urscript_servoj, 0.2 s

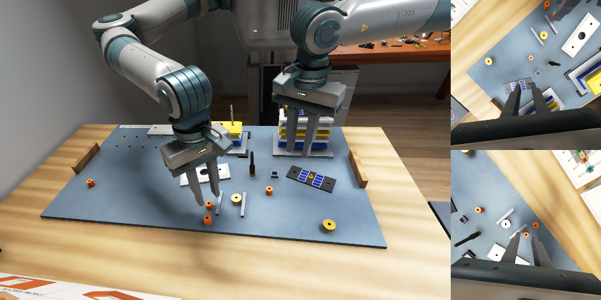R joints 84 24 -90 74 85 -86 8, 720 -147 922, 0 0 -100, 67 -74 0, 31. L joints 91 23 -93 96 90 -87 43, 612 59 979, 0 -1 -100, -50 -87 0, 28. Torso joints 735. Base. Camera 1049 -15 1344, -75 -17 -64, -15 98 -9
servoj([1.4660, 0.4155, -1.5656, 1.2832, 1.4874, -1.5041, 0.1393]) # right
rq_move(193) # right
servoj([1.5873, 0.3944, -1.6204, 1.6778, 1.5747, -1.5185, 0.7578]) # left
rq_move(199) # left
set_torso([0.735])
set_base([0.000, 0.000, 0.0000])

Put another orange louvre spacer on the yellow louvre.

servoj([1.4450, 0.4132, -1.5679, 1.2730, 1.4735, -1.4881, 0.2047]) # right
set_base([0.000, 0.000, -0.0003])
